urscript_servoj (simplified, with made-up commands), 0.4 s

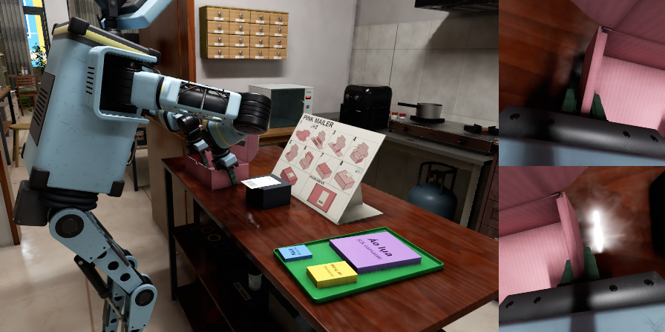R joints 99 39 -111 120 43 -72 98, 436 -159 22, 38 -1 -93, -5 -100 -1, 9. L joints 83 29 -91 111 42 -83 83, 449 79 19, 35 -2 -94, -5 -100 0, 15. Torso joints 456. Base. Camera -235 -1184 481, 56 77 -31, 81 -58 2
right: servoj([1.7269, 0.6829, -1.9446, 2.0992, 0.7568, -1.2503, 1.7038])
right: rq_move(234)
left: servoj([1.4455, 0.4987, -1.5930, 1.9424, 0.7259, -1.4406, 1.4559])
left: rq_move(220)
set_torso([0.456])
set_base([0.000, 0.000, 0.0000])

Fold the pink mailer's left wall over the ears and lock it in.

right: servoj([1.7248, 0.6875, -1.9422, 2.1103, 0.7316, -1.2468, 1.7194])
right: rq_move(255)
left: servoj([1.4304, 0.5071, -1.6130, 1.9652, 0.6575, -1.4356, 1.4874])
set_torso([0.455])
set_base([0.000, 0.000, 0.0001])
